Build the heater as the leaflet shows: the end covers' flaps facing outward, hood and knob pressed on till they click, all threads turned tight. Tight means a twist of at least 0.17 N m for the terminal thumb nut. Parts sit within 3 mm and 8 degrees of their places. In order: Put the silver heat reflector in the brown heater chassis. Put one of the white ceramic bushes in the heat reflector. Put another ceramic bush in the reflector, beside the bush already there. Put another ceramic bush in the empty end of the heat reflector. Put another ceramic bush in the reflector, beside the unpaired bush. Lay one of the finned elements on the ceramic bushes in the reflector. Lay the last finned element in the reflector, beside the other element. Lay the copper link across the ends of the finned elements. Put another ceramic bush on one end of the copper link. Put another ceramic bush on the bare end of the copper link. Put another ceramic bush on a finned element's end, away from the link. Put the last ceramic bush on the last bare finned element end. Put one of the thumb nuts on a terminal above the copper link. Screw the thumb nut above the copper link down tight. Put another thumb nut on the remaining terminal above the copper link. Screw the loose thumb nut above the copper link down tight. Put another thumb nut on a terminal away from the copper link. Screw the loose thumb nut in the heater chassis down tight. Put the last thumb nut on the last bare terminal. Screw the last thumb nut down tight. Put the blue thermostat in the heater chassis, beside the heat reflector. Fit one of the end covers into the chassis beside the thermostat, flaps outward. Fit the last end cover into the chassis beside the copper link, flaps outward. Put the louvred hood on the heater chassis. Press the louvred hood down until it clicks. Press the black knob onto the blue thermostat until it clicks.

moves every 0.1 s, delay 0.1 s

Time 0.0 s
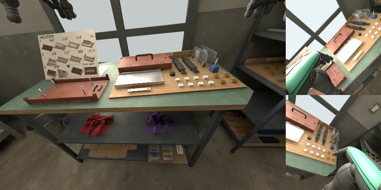C538 R560507308500600499527500596096t515488623i521606624m504606625r487607622l472604602e605500229 L452498312499600499473499404096t515512623i521394624m504394625r487393622l472396602e389508265 E517520

hold
R500496499 L500496499
R499489498501500500500e499496503 L499489497501500500500e503497507
R499480497e498490503 L499481496e504492509
R499473496e497482501 L499475497e505484507
R499472497e495479500 L499472497500500500500e507481506
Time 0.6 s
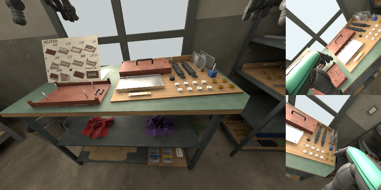C537 R560508310500600500527499596096t515488623i521606624m504606625r487607622l472604602e605504232 L452498314500600501472500404096t515512623i521394624m504394625r487393622l472396602e391513270 E517520

R500472499e494478499 L500472499e507480505
R501478501e495480498 L500477501e505481503
R501480501e497481497 L501481501e503482501
R500480501e497479496 L500480501e503481500
R500478500e496478496 L500478500e504481500
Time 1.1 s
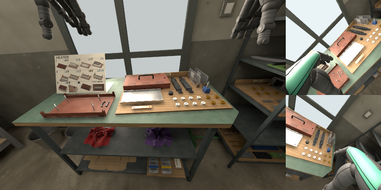C533 R563511317500600500528500596096t515488623i521606624m504606625r487607622l472604602e605510239 L455502322500600501472500404096t515512623i521394624m504394625r487393622l472396602e397520281 E517520

R500480500e496480497 L500480500e505483501
R500483501e496483498 L501483502e505484501
R501486502e497485499 L501486503e504486500
R501489503e498487499 L501489502499500500500e501486498
R501494502499500500500e499490499 L501494502e498489497
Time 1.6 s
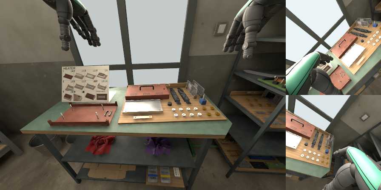C529 R565516323500600500528500596096t515488623i521606624m504606625r487607622l472604602e604513243 L457506329500600500471500404096t515512623i521394624m504394625r487393622l472396602e401524287 E517520

R500500501e500497500
hold
hold
hold
L498502499500499500500
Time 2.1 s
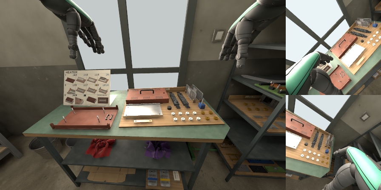C529 R566520326500600499528501596096t515488623i521606624m504606625r487607622l472604602e605515245 L458510332500600500471500404096t515512623i521394624m504394625r487393622l472396602e401526288 E517520

Rt500506501i500494501m500494500r500494500l500496502 L489519497500495501500e481507485
Rt500511501i500489501m500488500r500488500l500491504 L478539495500491500500e466517472
Rt500511501i500488501m500488500r500488500 L471552494500488500500e460524463
Rt500512500i500488500m500488500r500488500 L469557494500487500500
Rt500512500i500489500m500488500r500488500l501495503 L469557494500487500500
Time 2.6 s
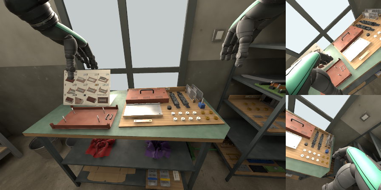C529 R566519326500600499528501596080t515499624i521594626m504595625r488595622l472596606e605515245 L449527330499600500485500401096t515512623i521394624m504394625r487393622l472396602e390532279 E517520

Rt500512500i500489500m500488500r500488500l501490503 L469557494499487500500
Rt500513500i500489500m500488500r500488500l501486503 L469557494499486500500
Rt500511500i500488500m500488500r500488500l500484501 L470558494500486500500
Rt500510500i500488500m500488500r500488500l500488500 L469558494500487500500
Rt500509500i500489500m500489500r500489500l500489500 L469557494500487500500
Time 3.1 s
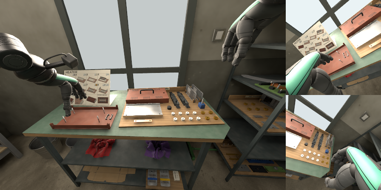C529 R566519326500600499528501596048t515515624i521578626m504578625r488578622l473581609e605515245 L434555327500600499507499400096t515512623i521394624m504394625r487393622l472396602e376539252 E517520

Rt500509500i500494500m500495500r500495500l500495500 L472553495500488500500
Rt500499500i500498500m500499500r500496500l500495500 L476546495500490500500
Rt501509498i500493498m500496499 L485527497500494501500
Rt500501500i500499500m500498500
Rt500507499i500496499m500498499 L500500500
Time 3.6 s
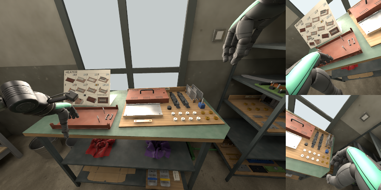C529 R566519326500600499528501596025t515526624i521565625m504568625r488567622l473570609e605515245 L421580324500600498526499403096t515512623i521394624m504394625r487393622l472396602e373536235 E517520

Rt501514497i500494499m500497499
Rt500499500i500502500m500500501
Rm500501501
E492503
E470510
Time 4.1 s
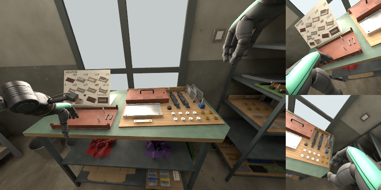C529 R566519326500600499528501596020t516530623i521565625m504566625r488567622l473570609e605515245 L421580324499600498526499403096t515512623i521394624m504394625r487393622l472396602e373536235 E517520

Rt500499501 E438520
E404531
E378540
E365544
E368543
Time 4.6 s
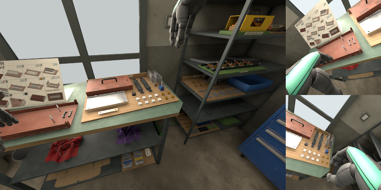C535 R529516342501600499495501600025t515527625i521567625m504567626r488567622l473570609e591512278 L392576294500600498556499417096t515512623i521394624m504394625r487393622l472396602e376533193 E498526

E387537
E420526
hold
hold
hold
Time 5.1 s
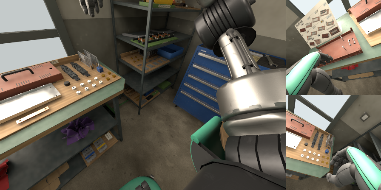C544 R461512340501600500443501582025t515527625i521567625m504567626r488567622l473570609e548508319 L370572227501600499591499459096t515512623i521394624m504394625r487393622l472396602e409529133 E466537

hold
hold
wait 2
R501487500t500502500m500499500r500498500l500497500
R501477500t500507498i500498499m500498499
R500481499t500502500i500499501m500497500l500498500
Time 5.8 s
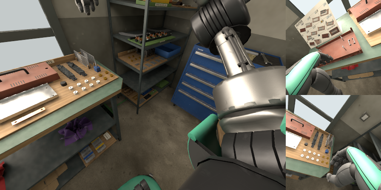C544 R460510340501600500442501582025t515527625i521567625m504567626r488567622l473569609e546507319 L370572226501600499592499460096t515512623i521394624m504394625r487393622l472396602e410529132 E465537

Rt500504499i500499500m500499500
Rt501509497i500496499m500498499
Rt500499500i500498500m500499500
hold
Rm500500501 B503499506
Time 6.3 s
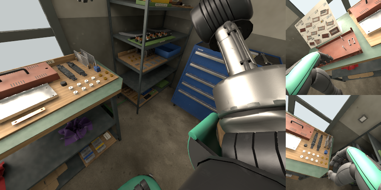C544 R459505340501600500442501582013t516536622i521563624m504564625r488565622l473567609e544504318 L370572226501600499592499460096t515512623i521394624m504394625r487393622l472396602e410529132 E465537

B509498516
B515497529
B521497540
L499501502 B527496550
B532496559
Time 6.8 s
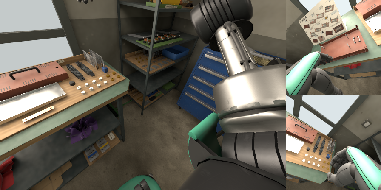C544 R459505340501600500442501582019t515530624i521564625m504564626r488565622l473567609e544505318 L370572226501600499592499460096t515512623i521394624m504394625r487393622l472396602e410529133 E465537

B536495567
B539495573
B541494577
B542495579
B543495580
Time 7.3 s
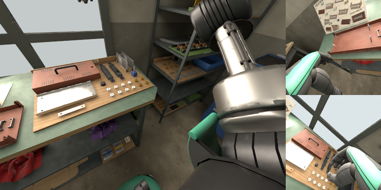C544 R459505340501600500442501582019t515530624i521564625m504564626r488565622l473567609e544504318 L370572226501600499592499460096t515512623i521394624m504394625r487393622l472396602e410529132 E465537

B542495578
B539494574
B536495569
B533495562
B528496553
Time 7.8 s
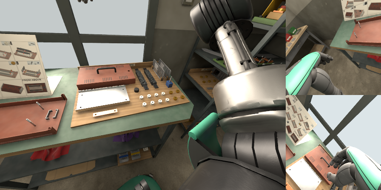C544 R459505340501600500442501582019t515530624i521564625m504564626r488565622l473567609e544504318 L370572226501600498592499460096t515512623i521394624m504394625r487393622l472396602e410529132 E465537

B523496542
B517497531
B510498520
hold
hold
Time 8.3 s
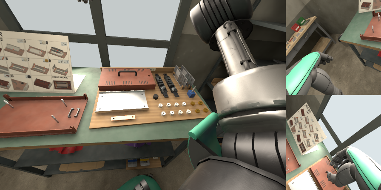C544 R459506340501600500442501582019t515530624i521564625m504564626r488565622l473567609e544504318 L371572226501600498592498460096t515512623i521394624m504394625r487393622l472396602e411529132 E465537

hold
hold
hold
R519494489500507500500e515493497
R538490476500516500500e533483491
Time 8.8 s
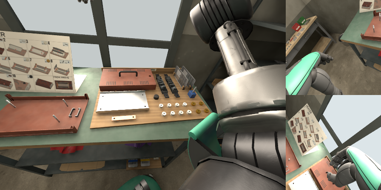C544 R459505340501600500442501582019t515530624i521564625m504564626r488565622l473567609e544504318 L370572226501600499592499460096t515512623i521394624m504394625r487393622l472396602e410529132 E465537

R548501470500530500500e541475484
R544519472500541500500e535470478
R532535480500548499500e519469476
R519542489499551499500e500471478
R510543494499552499500e484475482
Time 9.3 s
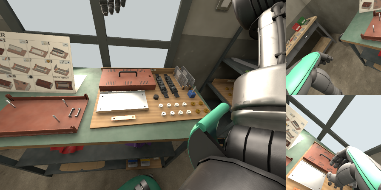C544 R479511328500600500495500600019t515530624i521564625m504564626r488565622l473567609e560493310 L370572226501600499592499460096t515512623i521394624m504394625r487393622l472396602e410529133 E465537

R507541496499552499500e474481488
R507540497500552499500e469486490
R506539497500552499500e468490492
R505538498500552500500e469496496
R503537498500551500500e472502501
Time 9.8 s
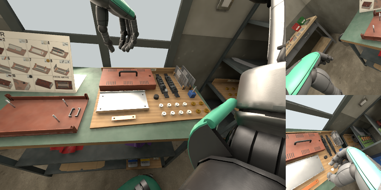C544 R484533325500600500578500563019t515530624i521564625m504564626r488565622l473567609e548483303 L370572226501600498592499460096t515512623i521394624m504394625r487393622l472396602e410529132 E465537

R503538499499551500500e477510507
R503538499499551500500e483514511
R503540499500551500500e492520517
R503543499500551500500e498522518
R503545499500551500500e506524519
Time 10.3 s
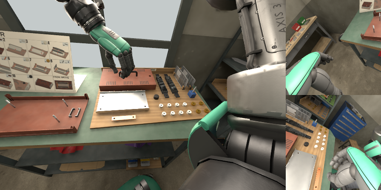C544 R485551324500600500599500484019t515530624i521564625m504564626r488565622l473567609e538488307 L370572226501600499592499460096t515512623i521394624m504394625r487393622l472396602e410529132 E465537

R502546500500550501500e517533524
R501552500500546501500e526546529
R502560500499541501500e528552527
R502563500500536501500e527549520
R501560500500532501500e524545514 Le500499500
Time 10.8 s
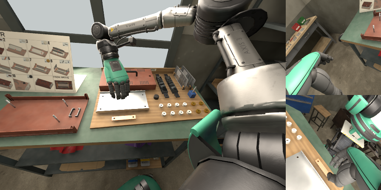C544 R486580323501600500544500410019t515530624i521564625m504564626r488565622l473567609e546508320 L370572226501600499592499460096t515512623i521394624m504394625r487393622l472396602e410529132 E465537

R501538500501520501500e518529507
R501514500e509511502
Re502500500
R500499500500500501500
hold
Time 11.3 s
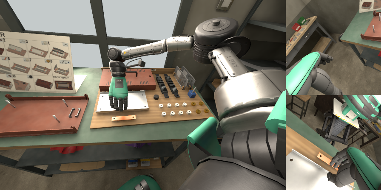C544 R487597323501600500515500401019t515530624i521564625m504564626r488565622l473567609e552520323 L370572226501600499592499460096t515512623i521394624m504394625r487393622l472396602e410529132 E465537

R500501501
R500507500500499501500
R500513499
R500517499500500501500
R501517500t500502500i500497500m500497500r500497500l500497500
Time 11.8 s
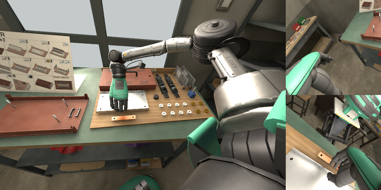C544 R487600323500600500515500401019t515530624i521564625m504564626r488565622l473567609e552521324 L370572226501600499592499460096t515512623i521394624m504394625r487393622l472396602e410529132 E465537

R501513500t500504500i500495500m500494500r500495500l500495500
R500507500i500495500r500495500l500495500
R500503499t500504501i500494500m500494500r500495500l500495500
Rt500503501i500494500m500494500r500495500l500495500
R500500500t500504500i500494500m500494500r500495500l500495500
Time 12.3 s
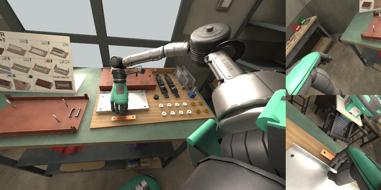C544 R487605323499600500515500401011t515533624i521560626m504559626r488560622l472562609e551524324 L370572226501600499592499460096t515512623i521394624m504394625r487393622l472396602e410529132 E465537

R500501500t500507500i500494500m500494500r500495500l500495500
Rt500507499i500499499m500499499r500494500l500495500
Rt500506500i500500499l500496500
R500500500502500501500t501510497i499493498m500495498r500494500l500494500
R501495498511500502500t503525489i499484494m501490496r501495498l500495500
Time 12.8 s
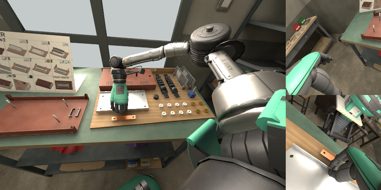C544 R487605323499600500515500401000t515539625i521554625m504554626r487553622l472554609e551524324 L370572226501600499592499460096t515512623i521394624m504394625r487393622l472396602e410529133 E465537

R500488496520500503500t505537478i498476489m501486494r501492496e518487496
R493470493516501502500t506540475i498476488m501487493r501492496e513486496
R483457489t505541475r501496498e497483496
R467459484501501500500i497476488
R453471478500501500500i498474487m501490495r501499500
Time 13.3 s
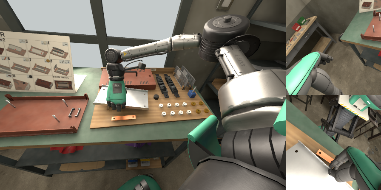C544 R483594321496598521514521403000t517540624i521552626m504550625r488547620l472549609e555517322 L370572226501600499592499460096t515512623i521394624m504394625r487393622l472396602e410529132 E465537

R445483473r500500501
R443492471500501500500
R443497471500502500500t504541475r500498499
R444499472
R449500474500501501500
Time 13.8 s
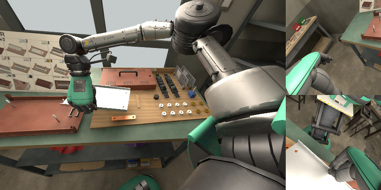C544 R456586307498598520512521403000t517540624i521552626m506550625r488548621l472549609e531514320 L370572226501600498592499460096t515512623i521394624m504394625r487393622l472396602e410529132 E465537

R458500478
R475499487
hold
R500499501
hold
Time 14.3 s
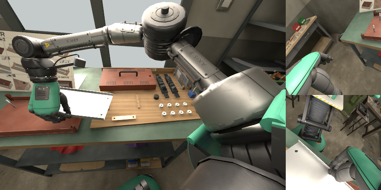C544 R439586298498598520511520403000t517540624i521552626m506550625r488547621l472549609e515516314 L371572226501600499592499460096t515512623i521394624m504394625r487393622l472396602e411529132 E465537

B501501501
B504507501
B510517500
B518530499
R495501499 B525540500
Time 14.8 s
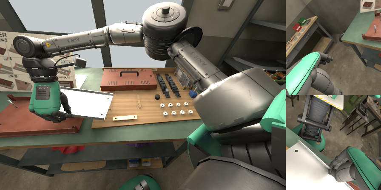C544 R438586299497598520511520403000t517540624i521552626m506550625r488547621l472549609e513516314 L370571226500600499592499460096t515512623i521394624m504394625r487393622l472396602e409529132 E465537

B529548500
B531552500
B531552499
B529548500
B525542500
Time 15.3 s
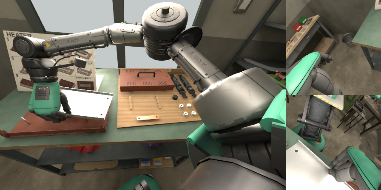C544 R439586298497598520511520403000t517540624i521552626m506550625r488547621l472549609e515516314 L371572226501600499592498460096t515512623i521394624m504394625r487393622l472396602e411529132 E465537

B519532500
Rt503541475 B512520500
hold
hold
hold
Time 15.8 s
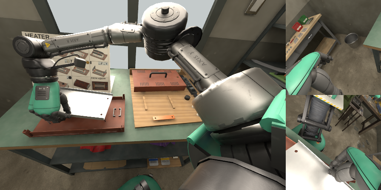C544 R439586298498598520511520403000t517540624i521552626m506550625r488547621l472549609e516516314 L371573226501600499592498460096t515512623i521394624m504394625r487393622l472396602e412529132 E465537

hold
hold
hold
hold
hold
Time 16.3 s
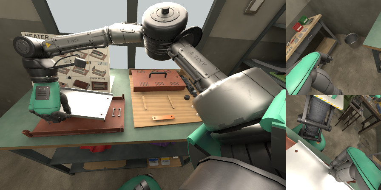C544 R439586298497598520511520403000t517540624i521552626m506550625r488547621l472549609e515516314 L371572226501600499592498460096t515512623i521394624m504394625r487393622l472396602e411529132 E465537

R501507499501492497500
R499514498501485494500
R498512498501488495500
hold
R501500500501499500500
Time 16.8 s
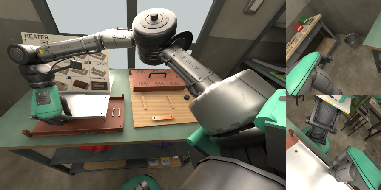C544 R439590298500598520526520405000t517540624i521552626m506550625r488547621l472549609e509519312 L371572226501600499592499460096t515512623i521394624m504394625r487393622l472396602e411529132 E465537

hold
hold
R499501500
R499503500
R500505500
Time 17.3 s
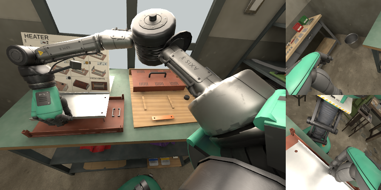C544 R438591298499598521527520406000t517540624i521552626m506550625r488547621l472549609e509520312 L370572226501600499592499460096t515512623i521394624m504394625r487393622l472396602e410529132 E465537

R501505499
R500505499
R500505500
R500505500t502541475i497474486m499491495r500499500
R500505500
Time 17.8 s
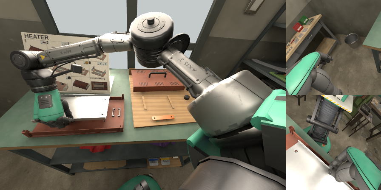C544 R438594298500598521527520406000t517540624i521552626m506550625r488547621l472549609e508521312 L370572226501600499592499460096t515512623i521394624m504394625r487393622l472396602e410529132 E465537

R500505500
R501504500m500492496r500498499
R501502500
hold
R500500500m501494497r501498499
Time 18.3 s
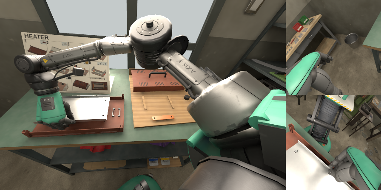C544 R438596298500598521527520406000t516540624i521551626m503550625r487547621l472549609e508522312 L370572226501600499592499460096t515512623i521394624m504394625r487393622l472396602e410529132 E465537

hold
R500500500
R500505500
R500511500499500501500
R499514500
R499514500498501500500
